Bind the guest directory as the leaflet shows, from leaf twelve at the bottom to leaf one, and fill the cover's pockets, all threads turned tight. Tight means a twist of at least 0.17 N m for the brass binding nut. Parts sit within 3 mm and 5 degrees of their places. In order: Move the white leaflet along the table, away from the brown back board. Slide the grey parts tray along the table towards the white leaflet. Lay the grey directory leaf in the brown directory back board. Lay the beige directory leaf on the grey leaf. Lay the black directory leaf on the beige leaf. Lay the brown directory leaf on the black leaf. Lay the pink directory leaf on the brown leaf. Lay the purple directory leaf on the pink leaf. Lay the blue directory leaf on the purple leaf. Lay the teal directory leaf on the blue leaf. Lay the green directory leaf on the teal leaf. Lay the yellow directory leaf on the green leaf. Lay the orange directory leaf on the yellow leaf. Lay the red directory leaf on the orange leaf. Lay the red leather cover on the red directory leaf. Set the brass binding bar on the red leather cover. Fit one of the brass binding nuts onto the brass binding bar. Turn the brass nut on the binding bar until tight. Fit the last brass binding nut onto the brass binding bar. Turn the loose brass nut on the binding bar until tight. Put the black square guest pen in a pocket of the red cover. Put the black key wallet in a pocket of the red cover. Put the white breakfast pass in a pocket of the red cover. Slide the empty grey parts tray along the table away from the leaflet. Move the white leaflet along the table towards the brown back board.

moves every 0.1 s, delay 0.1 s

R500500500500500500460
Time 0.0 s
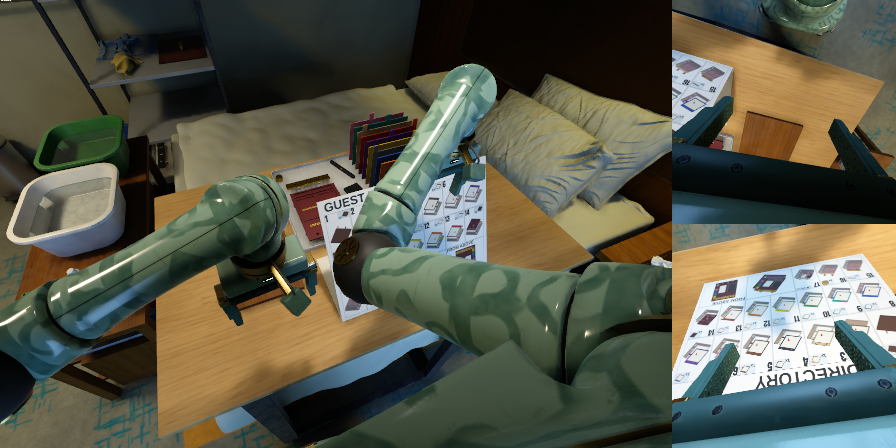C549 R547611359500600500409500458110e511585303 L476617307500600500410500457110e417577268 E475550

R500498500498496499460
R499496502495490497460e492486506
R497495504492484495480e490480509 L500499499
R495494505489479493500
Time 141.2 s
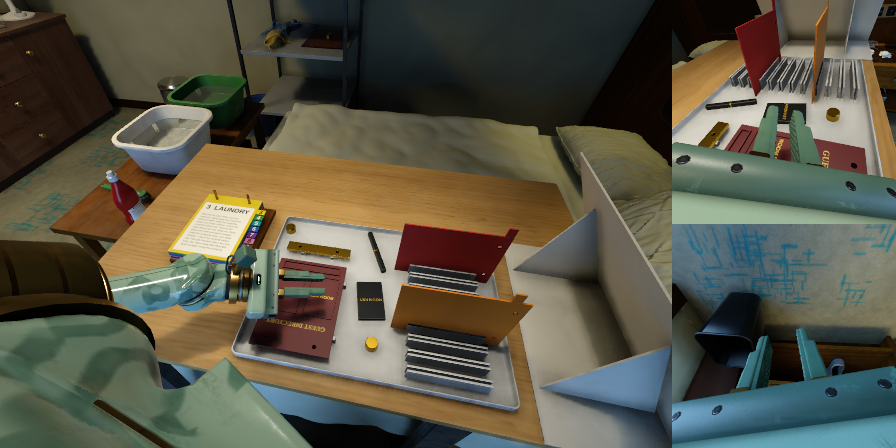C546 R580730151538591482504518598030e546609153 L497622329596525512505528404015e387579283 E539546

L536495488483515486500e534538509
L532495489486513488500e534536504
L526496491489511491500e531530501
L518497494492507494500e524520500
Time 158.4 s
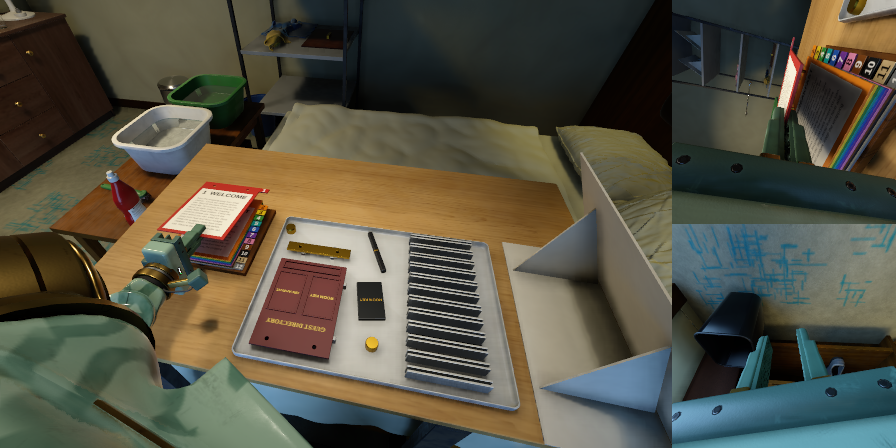C546 R580730151538591482504518598030e546609154 L429620362519512597499599488002e431609237 E539546

hold
hold
hold
hold
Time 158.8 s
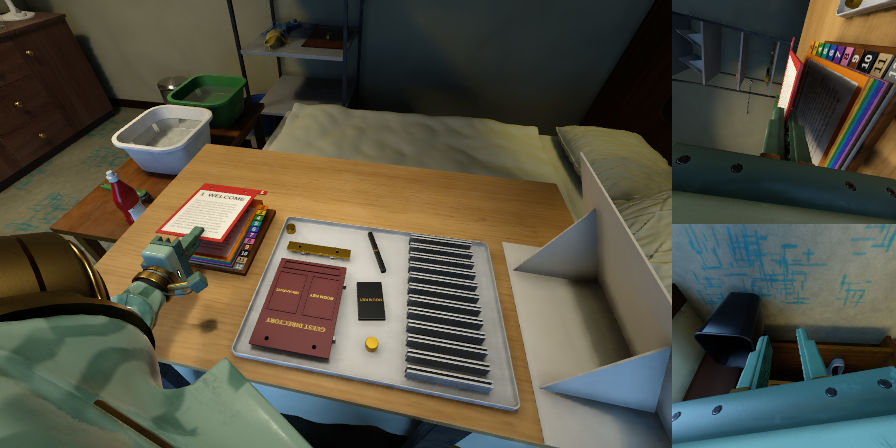C546 R580730151538591482504518598030e546609154 L429621361518512598498599488002e431609236 E539546

hold
L501498500
hold
hold
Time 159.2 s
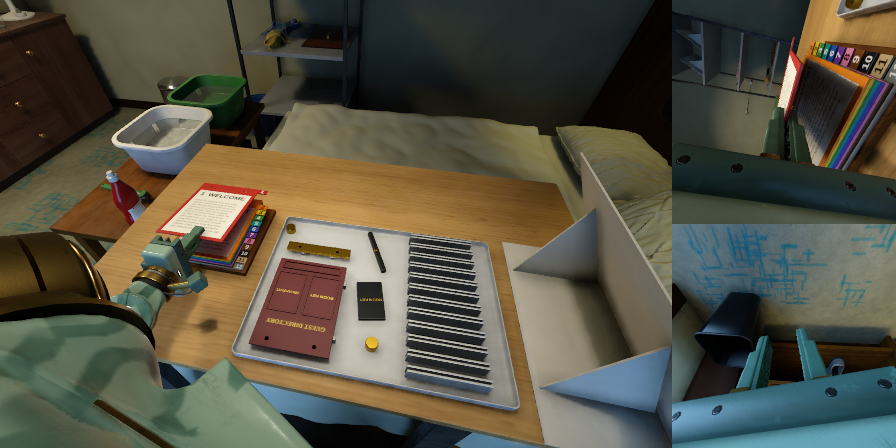C546 R580730151538591482504518598030e546609154 L429620361519512598498599488002e431609236 E539546

hold
L501501501
L501504501
L501509501
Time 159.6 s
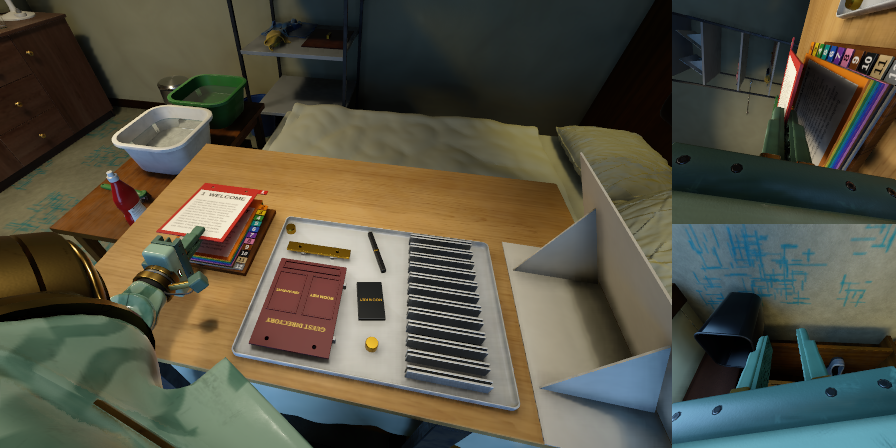C546 R580730151538591482504518598030e546609154 L429621362519512598498599488002e431609237 E539546

L500512500
L500509500
hold
L500500500500500501500
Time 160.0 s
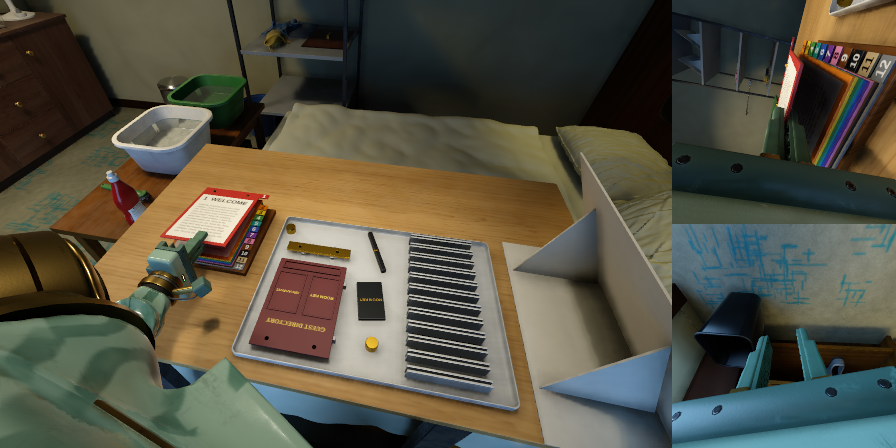C546 R580730151538591482504518598030e546609154 L429625362519512598499599488002e433610237 E539546

hold
L500500500
L500505500
L500510500500501500513e499501502
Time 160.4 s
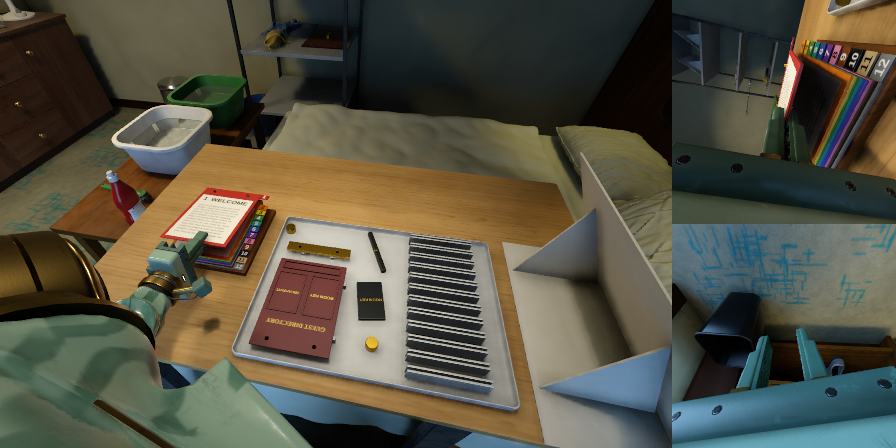C546 R580730151538591482504518598030e546609154 L429626362519512597498599488002e433610238 E539546

L499508500e497500501
L500503500499500500500e498500500
L500500500e499500500
L500500500e498499500
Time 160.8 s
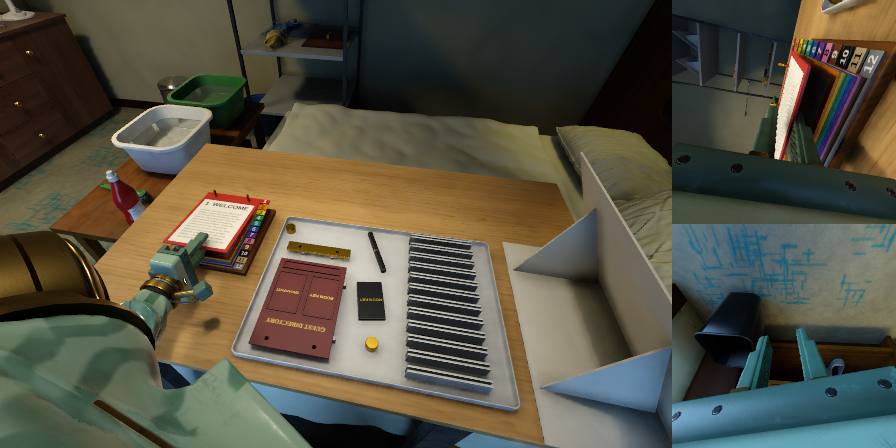C546 R580730151538591482504518598030e546609153 L429627362519513597498599488015e433610238 E539546

Le492497499
Le485494498
L499500497e485493496
L497501487e496493488
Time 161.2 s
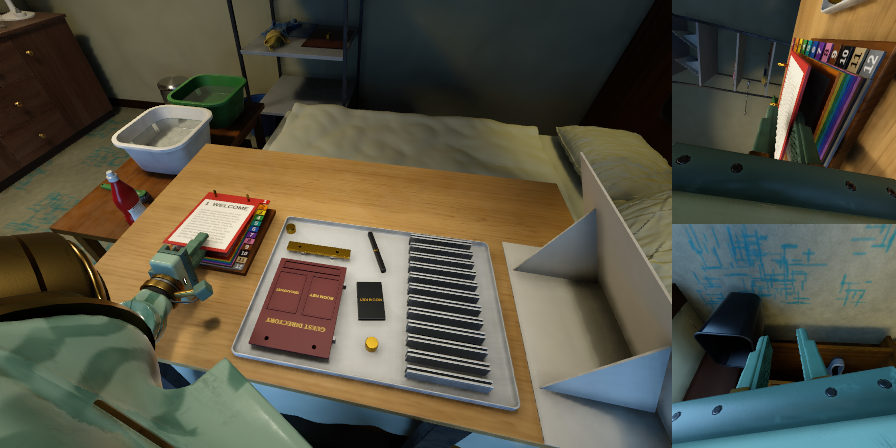C546 R580730151538591482504518598030e546609153 L429628362519513597498599488015e430609237 E539546

L496499477e505492480
L495492472e499486475
L495484475501500500500e489481475
L497480482e483481481
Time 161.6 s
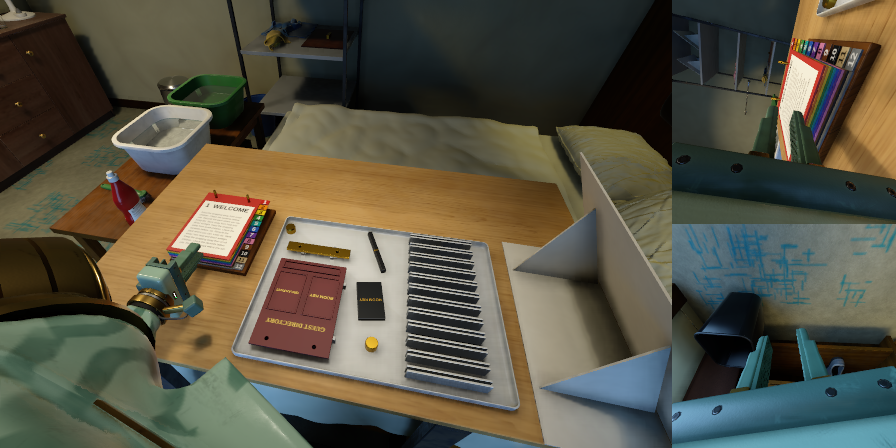C546 R580730151538591482504517598030e545609154 L427626352519513597497599487015e428604230 E539546

L498476490501500499517e479481487
L499467496e464474493
L500459499500500500500e448462499
L500456500
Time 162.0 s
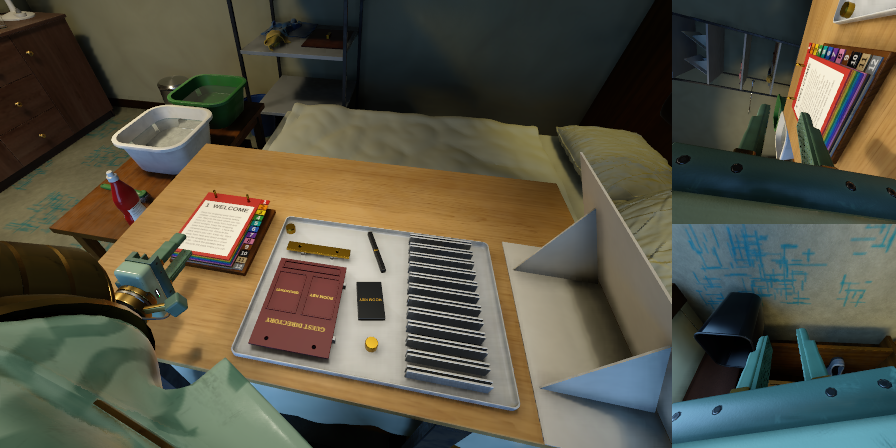C546 R580730151538591482504518598030e545609153 L426613348519512598498599488032e417594224 E539546

L500458500
L501467501
L501477501
L500488500
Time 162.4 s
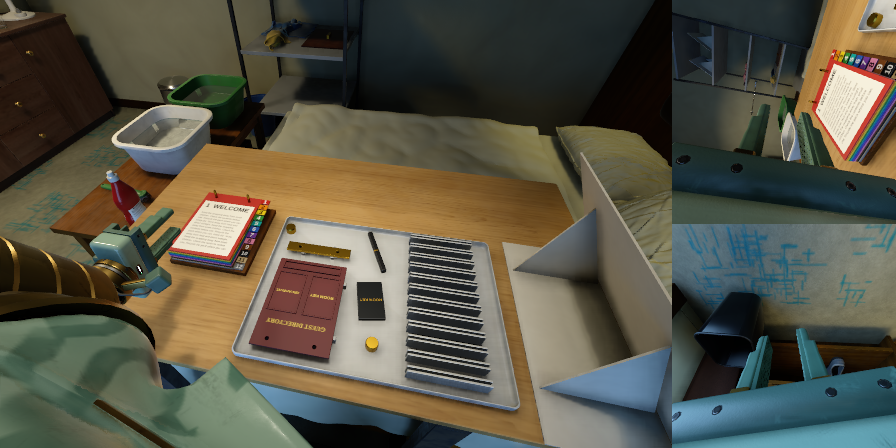C546 R580730151538591482504518598030e546609154 L426598348519513597498599488032e395575228 E539546

hold
hold
hold
hold
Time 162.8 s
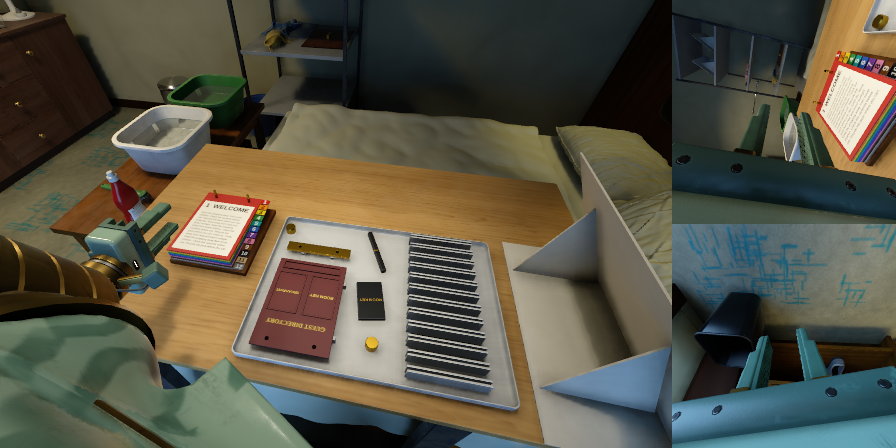C546 R580730151538591482504518598030e546609154 L426596348519512598498599488032e393572228 E539546

hold
L499501500
hold
hold
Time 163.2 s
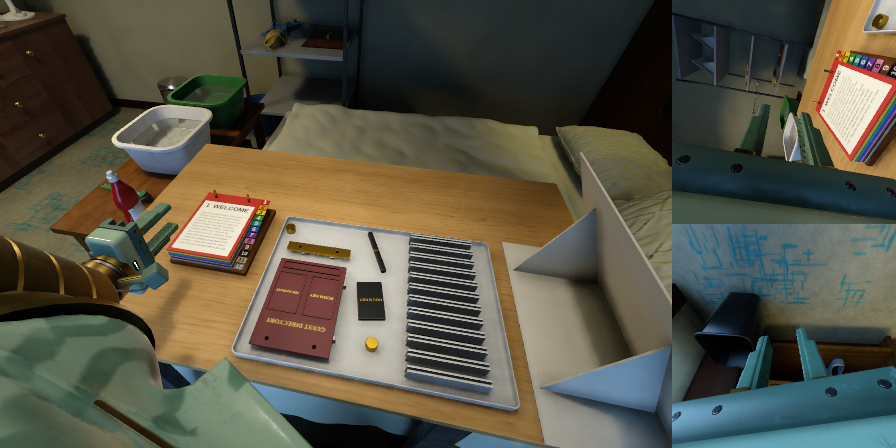C546 R580730151538591482504518598030e546609154 L426596348519512598498599488032e393572228 E539546

hold
L502500501500501500500
L508501502501503502500
L518502503501508504500e501509506
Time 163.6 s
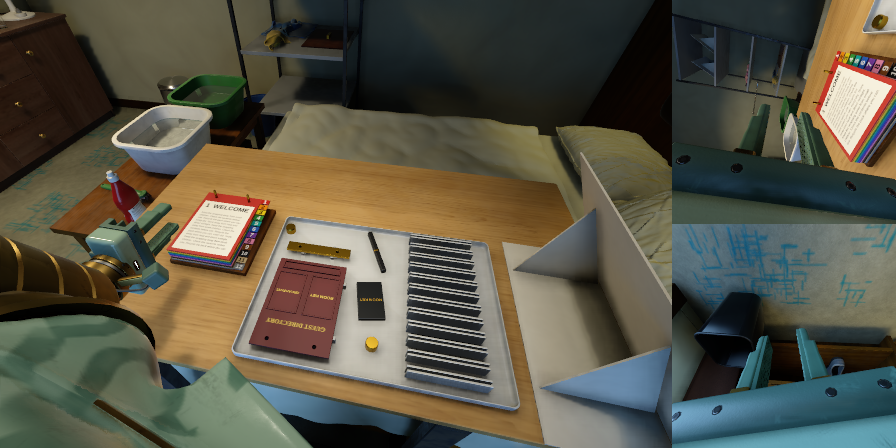C546 R580730151538591482504518598030e546609154 L427596349520512597497599489032e393572228 E539546

L530503504502513507500e501513510
L541504504505518510500e500515516
L551505503507522513500e499519521
L560506500509526515500e500521526
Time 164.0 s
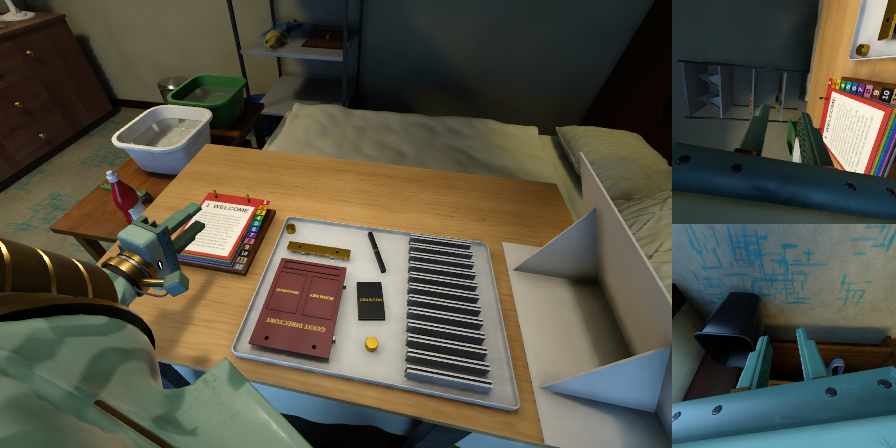C546 R580730151538591482504517598030e546609154 L441598350538510592484599496032e393578233 E539546

L567504496513531518500e501523531
L572504490518535520500e503524536
L573505483522538522500e504523541
L571506476527540524500
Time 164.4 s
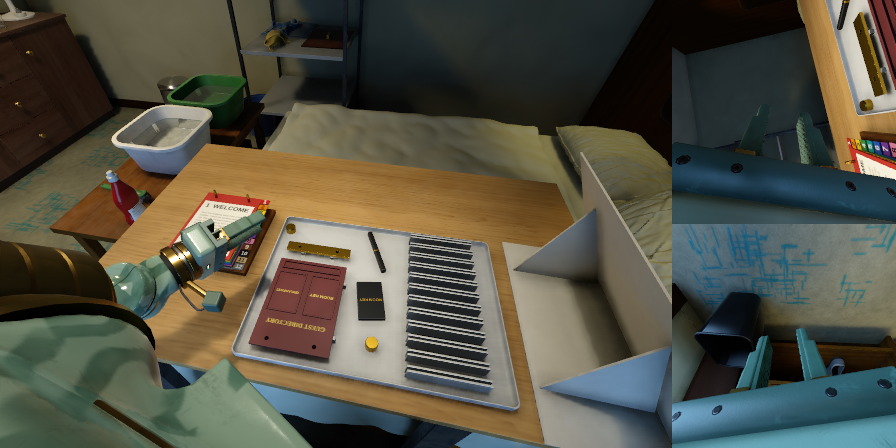C546 R580730151538591482504518598030e546609153 L470600348573507568463588530032e395588245 E539546

L565509471532542525500
L556512468536544525500e508514553
L544517468539545525500e510511554
L530522471542545524500e511506555
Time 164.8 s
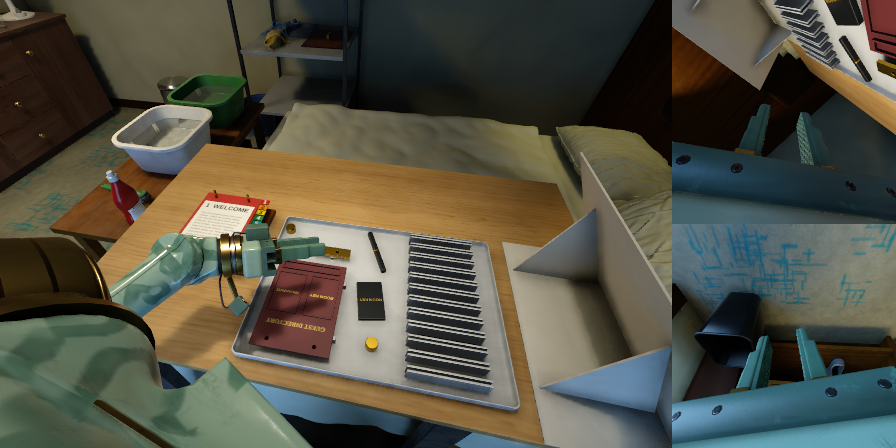C546 R580730151538591482504518598030e546609154 L498606334597521514479538590032e399597270 E539546

L516526477544546523500e511500555
L502527487544546523500e511495554
L489527498542545523500e511491552
L478525510540544522500e510487549
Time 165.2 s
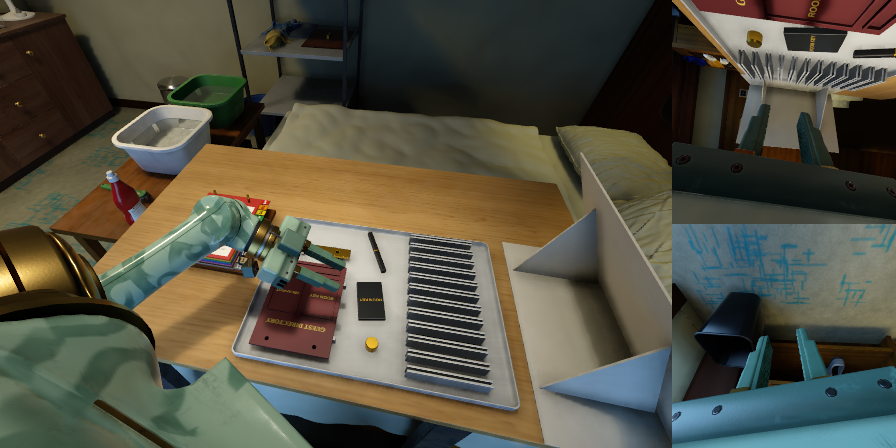C546 R580730151538591482504518598030e546609154 L502615328584551479533484593032e403597287 E539546

L470521521537542522500e509483544
L465515529534540522500e509481539
L462507535530536522500e508480534
L462501538525532521500e506480530
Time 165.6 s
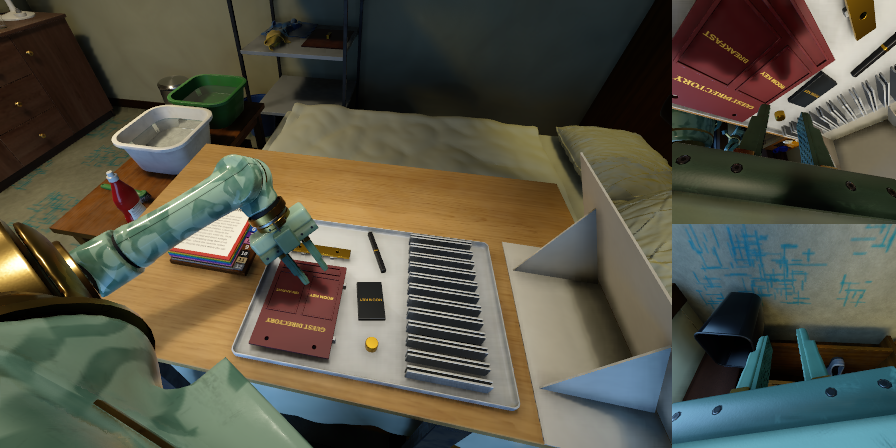C546 R580730151538591482504518598030e546609154 L489623337546585476585466541032e407591305 E539546

L463496538521528520500e505481525
L466491535517524518500e503483520
L470489531514520516500e503485515
L476489525510515513500e502488511
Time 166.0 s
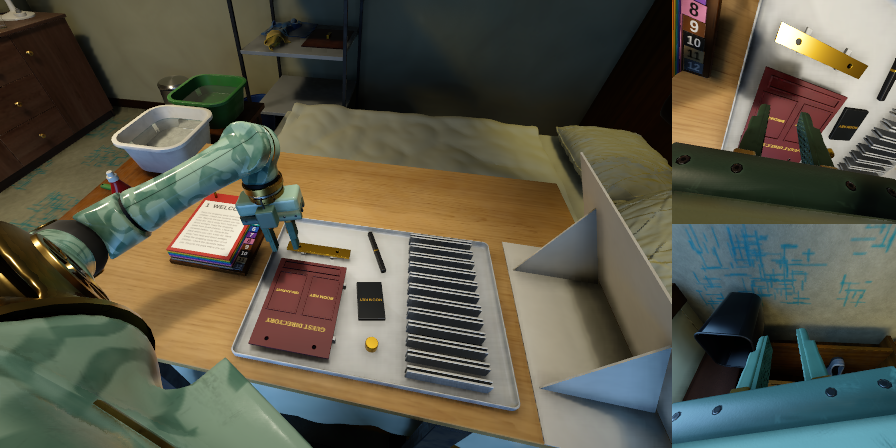C546 R580730151538591482504518598030e545609153 L474621353513599491599486496032e409583316 E539546

L483491518507510510500e501491508
L490495511504506506500
hold
L499499501
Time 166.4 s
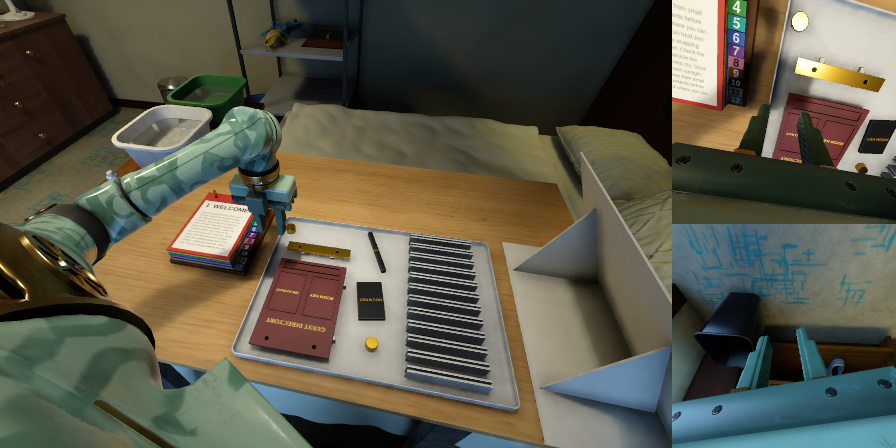C546 R580730151538591482504518598030e545609154 L467618360500600499598500481032e409579319 E539546

L500499499501500500500
hold
L501500498
L510502482
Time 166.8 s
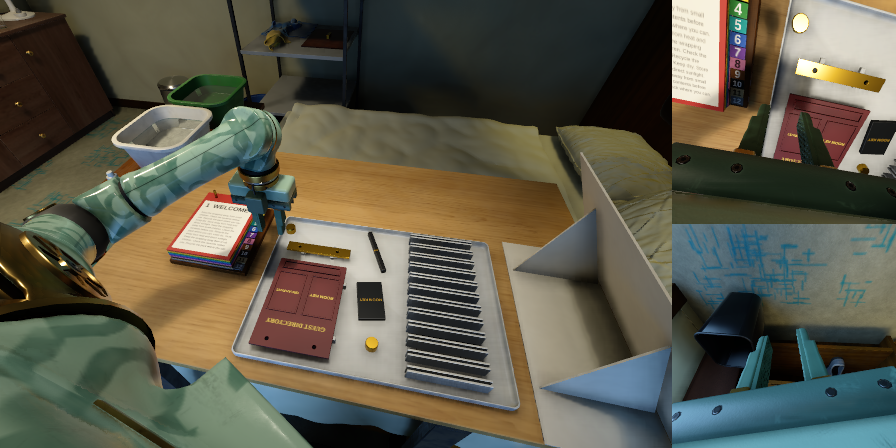C546 R580730151538591482504518598030e545609154 L467618360500600500598500481032e409579319 E539546

L522505460
L529507446e504506498
L530507444e509510500
L525506454e511510502
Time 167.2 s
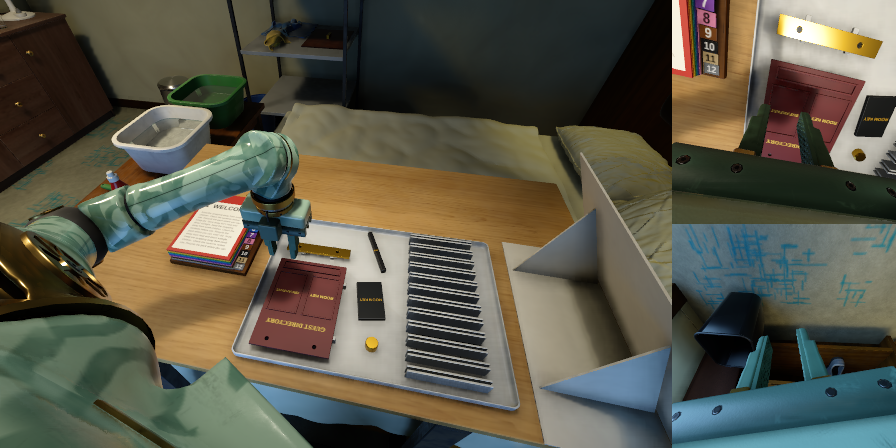C546 R580730151538591482504517598030e545609154 L478621340500600501598501481032e411581319 E539546

L518504466e510507502
L510502481
L504500492
hold
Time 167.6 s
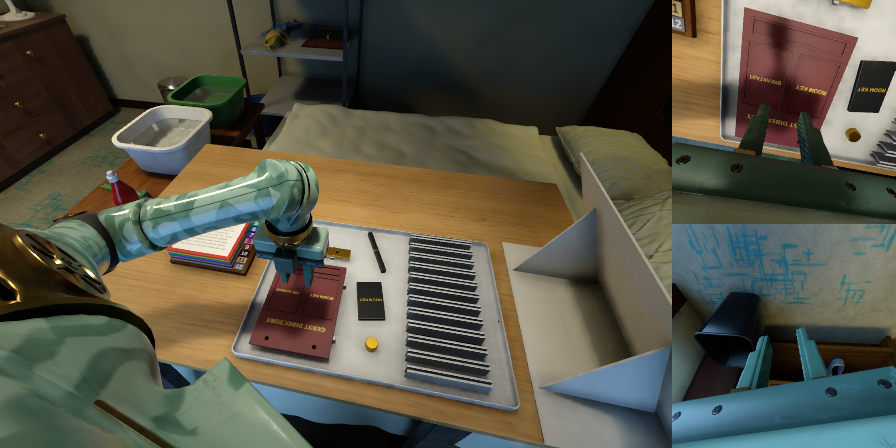C546 R580730151538591482504517598030e545609154 L483622331500600501598500481032e413583320 E539546

hold
L500514501499499499500
L501528501
L501534500e505527478
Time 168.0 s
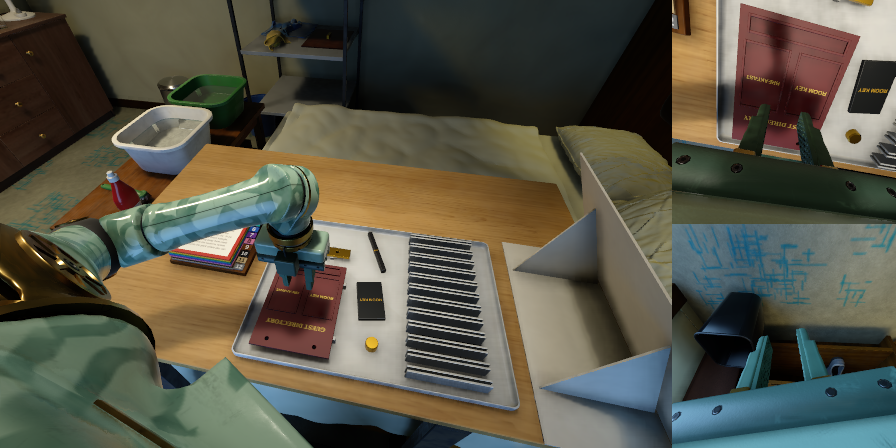C546 R580730151538591482504518598030e546609154 L484628331501600499598499482032e414587316 E539546

L501532500500500500500e506526478
L500525500e504519482
L500516500
L500509500
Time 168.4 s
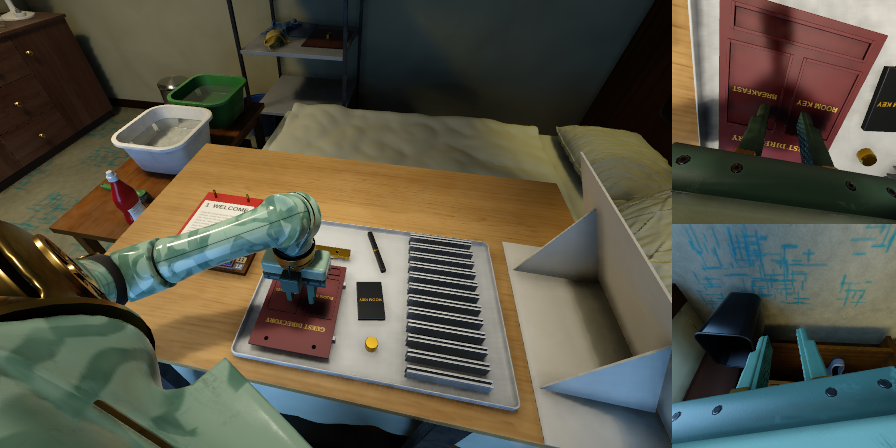C546 R580730151538591482504518598030e545609153 L484638331500600499598499482032e416595309 E539546

L500504500500500500468
L500501500
L500501500
hold
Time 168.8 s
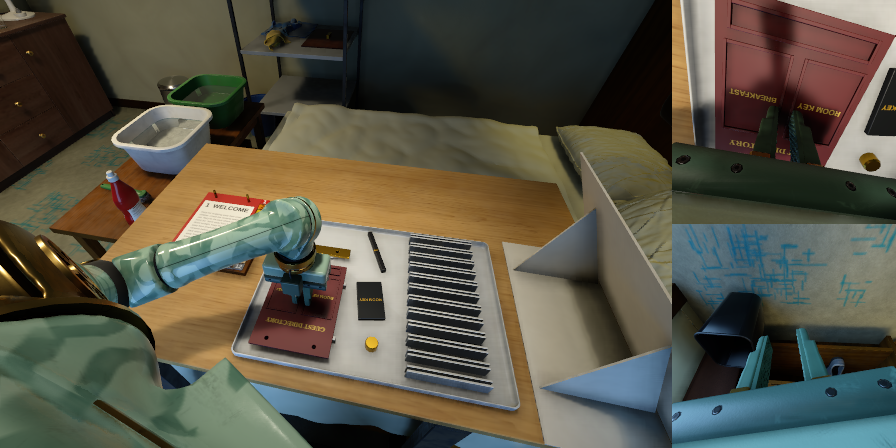C546 R580730151538591482504518598030e545609153 L484639331500600499598499482015e416596308 E539546

hold
hold
L500492500
L499484500500498500500
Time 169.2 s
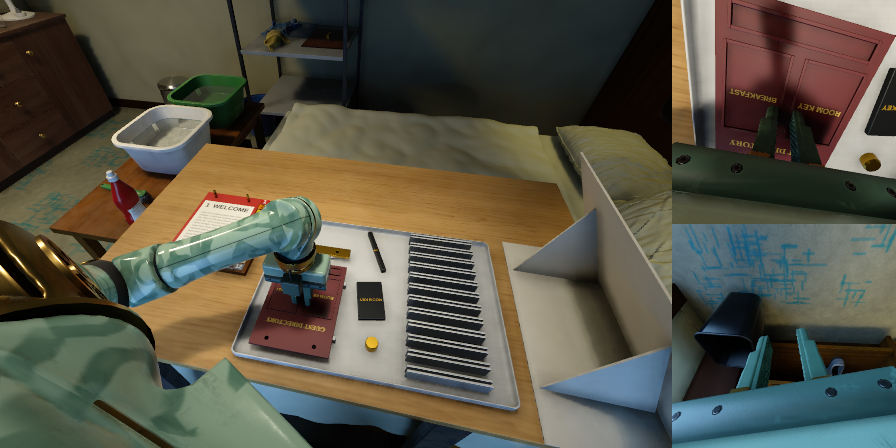C546 R580730151538591482504518598030e545609153 L484638331500600499598499482015e416595309 E539546

L495477504500492500500
L490476509500484500500
L485483513500476500500e487482507
L482491516500470500500e486486501
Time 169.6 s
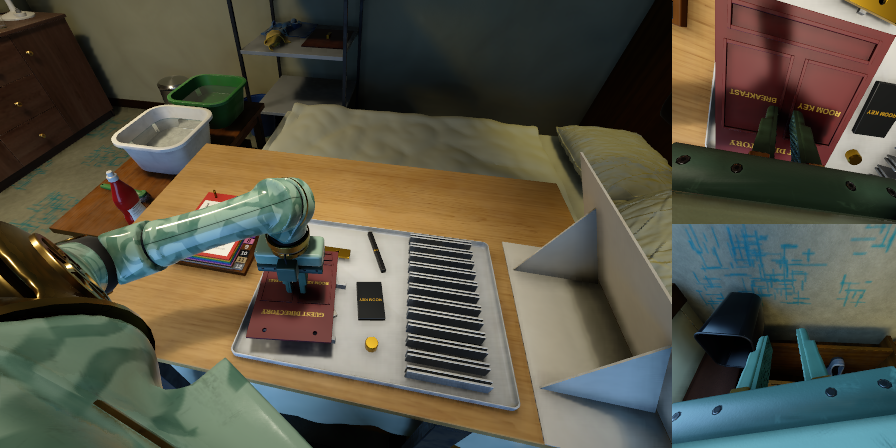C546 R580730151538591482504518598030e545609153 L481630334501600499600499499015e413589313 E539546

L480495517500468501500e486486500
L480495518500468501500e486485500
L480496517501469501500e486486499
L480496517501469501500e487486499
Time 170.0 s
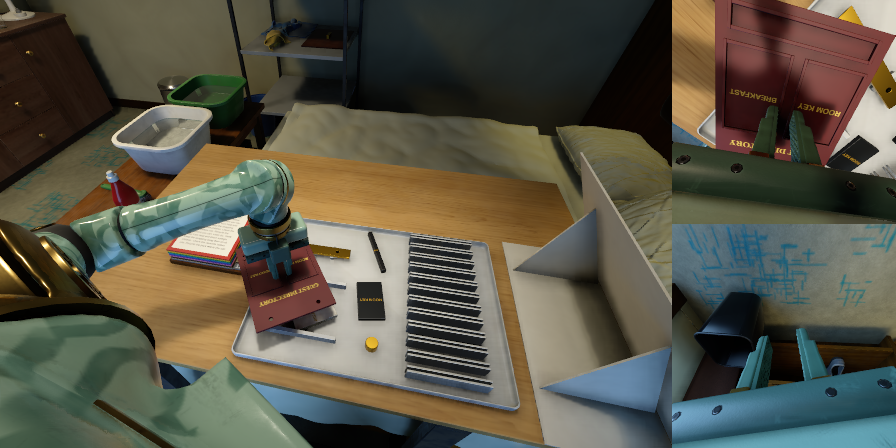C546 R580730151538591482504517598030e545609153 L472628342501600499587500550015e405582313 E539546

L480496517500468501500e488486499
L480495517500468500500
L480495517501468500500
L481495517501469501500e491488500
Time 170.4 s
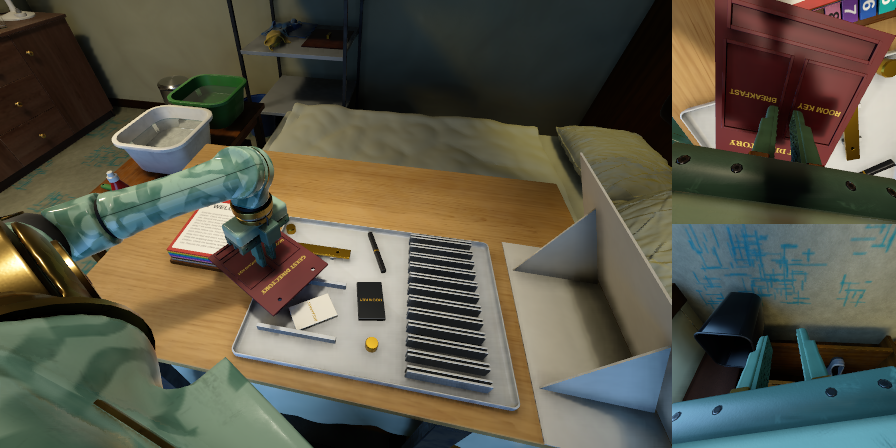C546 R580730151538591482504518598030e546609154 L464627348501600500559500581015e401577313 E539546

L481496518500469501500e493490500
L480496518500468500500e493489499
L480495517500468500500e493489499
L480495517500469501500e494490500
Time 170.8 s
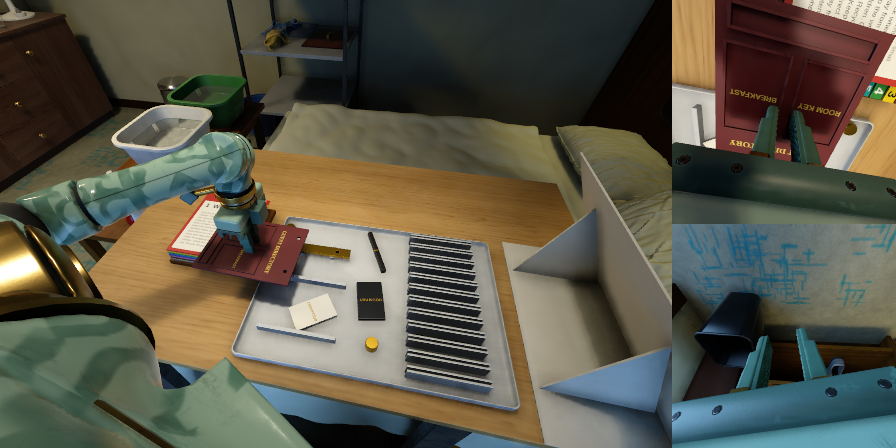C546 R580730151538591482504518598030e545609154 L456625356501600500515500599015e398572312 E539546

L481496517500469501500
L481496517500468501500
L480495517501468500500
L480495517501468500500e497495499
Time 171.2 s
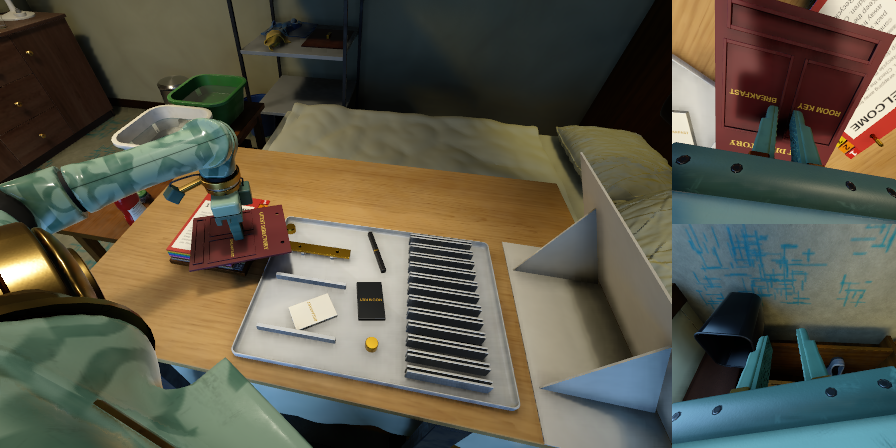C546 R580730151538591482504518598030e545609153 L447623363500600500468500595015e395567313 E539546

L480495517500468501500
L480495517500468501500
L480495517501469500500
L481495517501469500500
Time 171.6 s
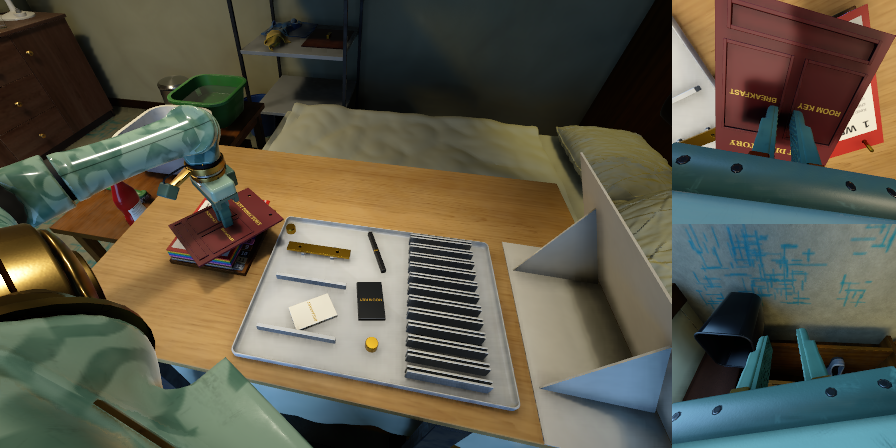C546 R580730151538591482504518598030e545609153 L438621372500600500424500565015e394563313 E539546

L481496517500468501500
L481497517500469501500e502493506
L485500513501476500500
L490504509501484500500
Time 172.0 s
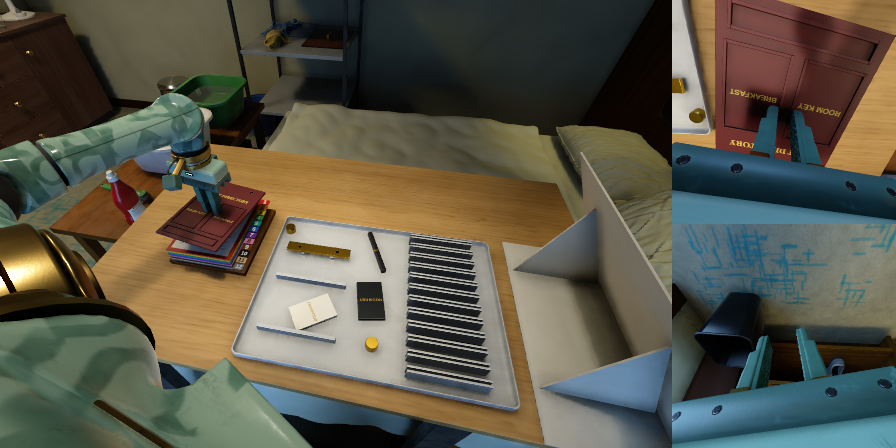C546 R580730151538591482504518598030e545609153 L431620378500600500405500530015e394560315 E539546

L495506504500492500500
L499506501
L500504500
hold
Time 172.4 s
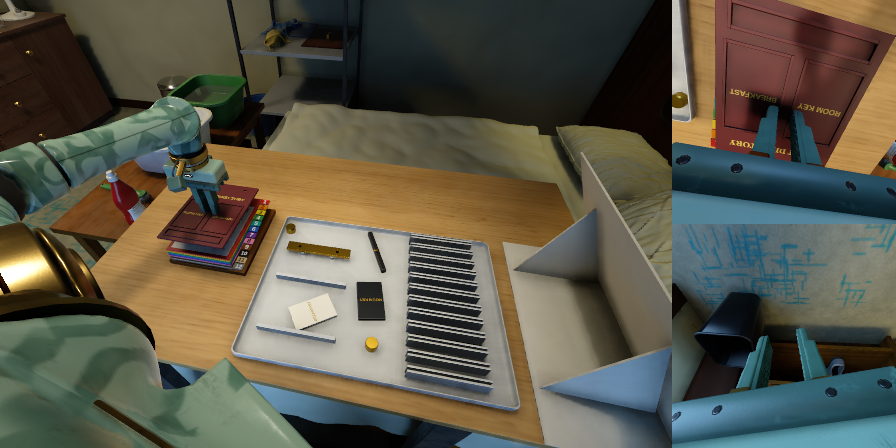C546 R580730151538591482504518598030e545609153 L429623379500600500402500519015e395560316 E539546

hold
hold
L501502500501499500500
L502505501502499500500
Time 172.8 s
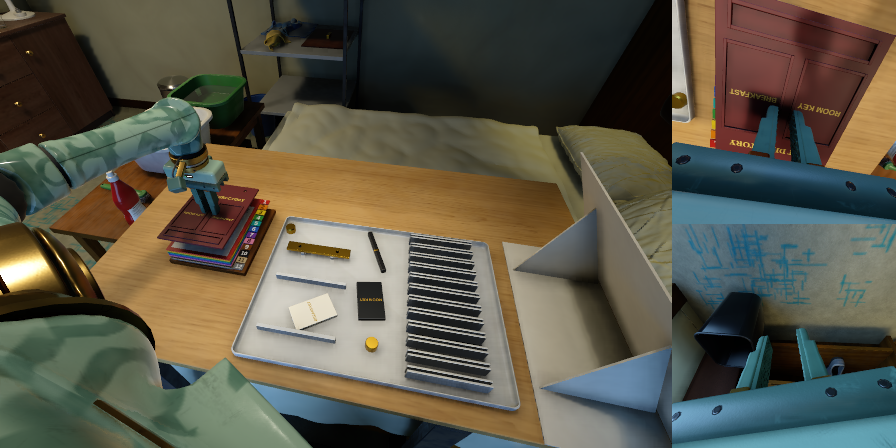C546 R580730151538591482504518598030e545609153 L429623380500600500402500520015e395561316 E539546

L502504501
L501502500
L500504500
L500506500
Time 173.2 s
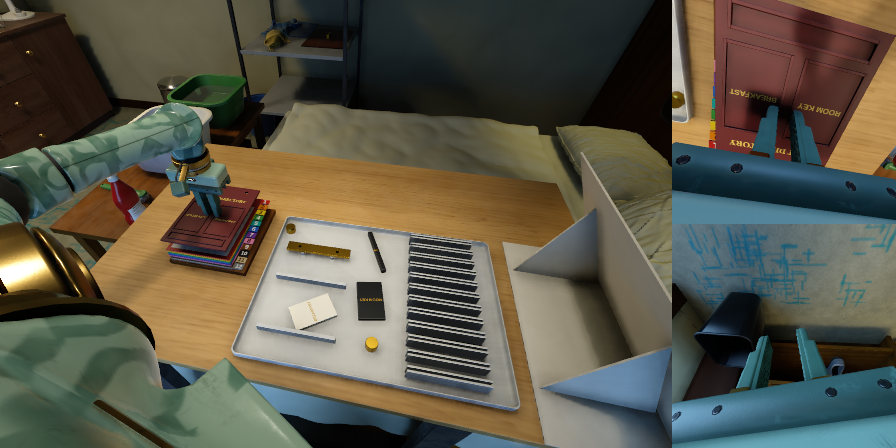C546 R580730151538591482504518598030e545609153 L429625380500600502402500519015e395562315 E539546

L500504500
hold
hold
hold
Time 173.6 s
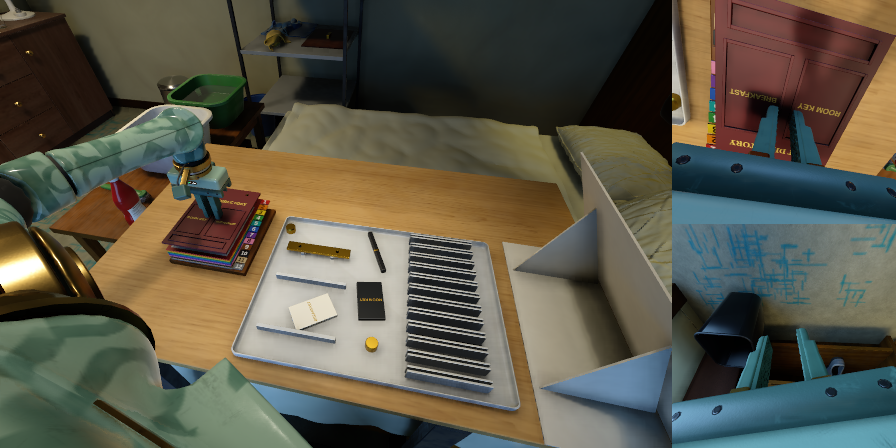C546 R580730151538591482504518598030e545609153 L429627380500600502402500519015e396563315 E539546

L500500500
L500501500
L500504499
L500507499
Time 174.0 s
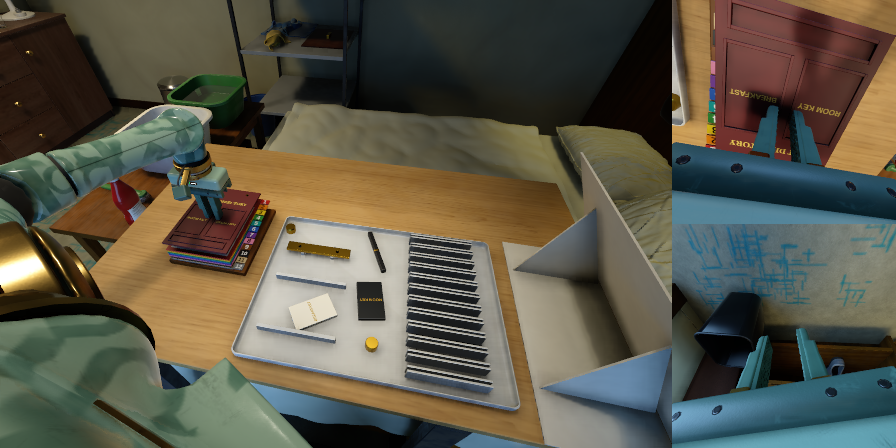C546 R580730151538591482504518598030e545609153 L429628380500600502402500519015e396564315 E539546

L500509500
L501508500
L501504500
hold
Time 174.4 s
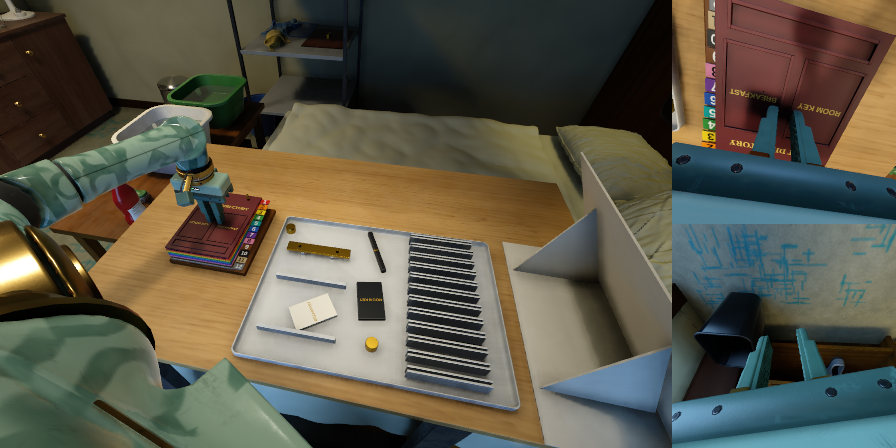C546 R580730151538591482504518598030e545609153 L430631380500600502402500519015e397566315 E539546

hold
L499500500500499500510
L499500500500499500509
L500500499500500500500
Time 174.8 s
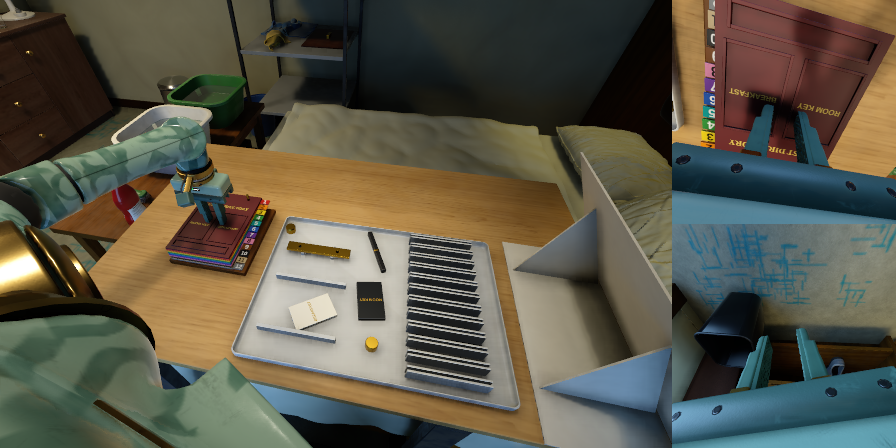C546 R580730151538591482504518598030e545609153 L429631380500600502402500518025e397566315 E539546

hold
L500495500
L500487500
L508482498500506500500
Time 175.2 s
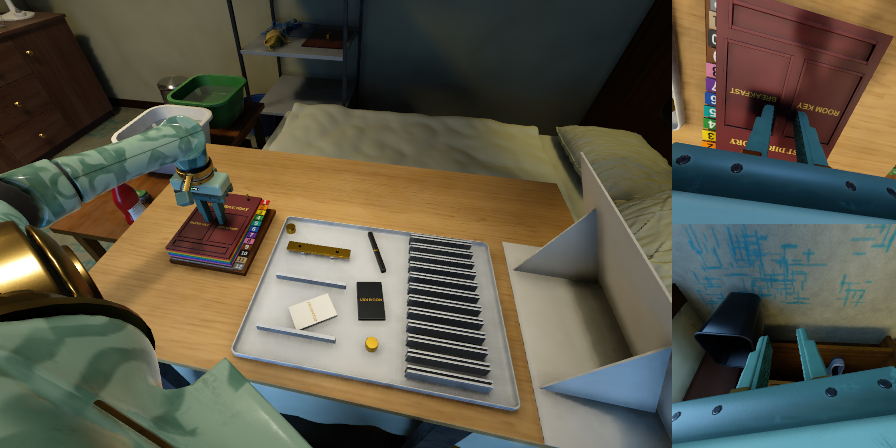C546 R580730151538591482504518598030e545609153 L429630380500600502402500518024e396565315 E539546

L523482494500517500500
L540489491500529500500e509503509
L554500488499539500500e519519511
L561508486499545500516e528531512
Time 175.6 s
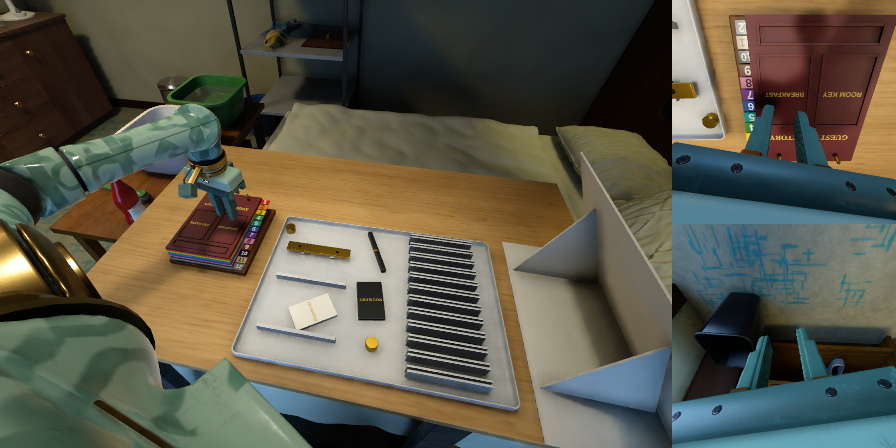C546 R580730151538591482504518598030e545609153 L445625376500600501416500555024e400566319 E539546

L563509486500547500500e534535512
L563509486500546500500e539534511
L563509486500546500500e543531510
L559509487500543500500e543526509
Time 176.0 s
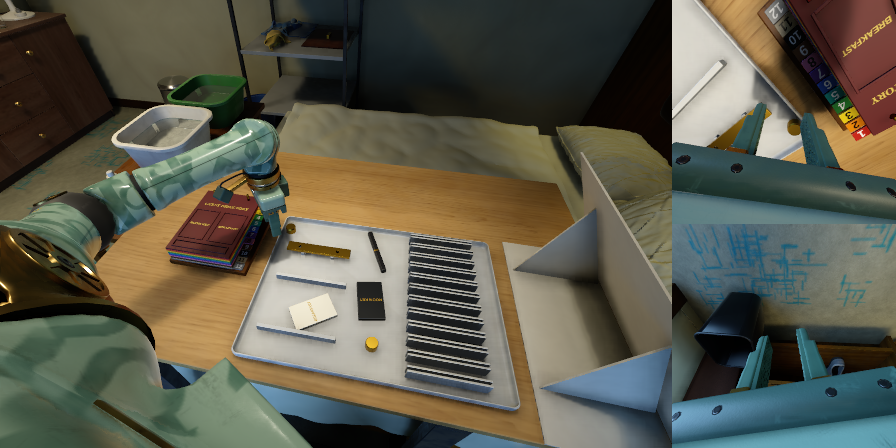C546 R580730151538591482504518598030e546609154 L472629370500600501470499596040e416580324 E539546

L551508488500538500500e539521506
L539506491500529500500
L526504494500519499500
L515502496500510499500
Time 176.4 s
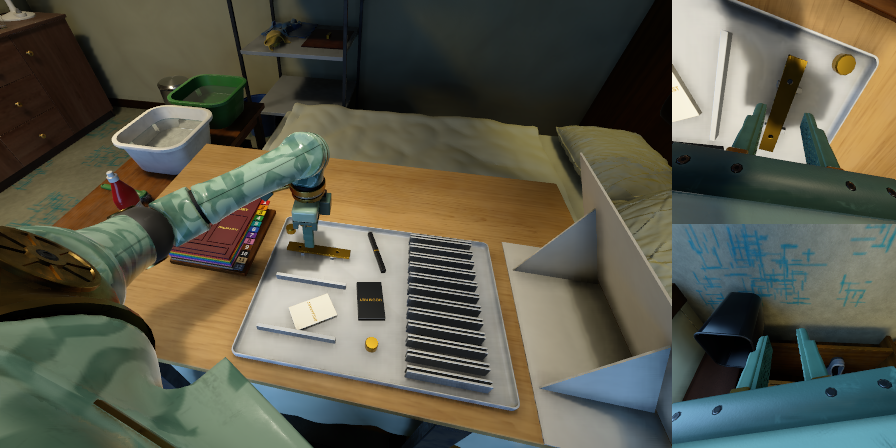C546 R580730151538591482504518598030e545609154 L489632367500600500515500599040e430587326 E539546

L506500498500504500500
hold
hold
L499510500500499498500
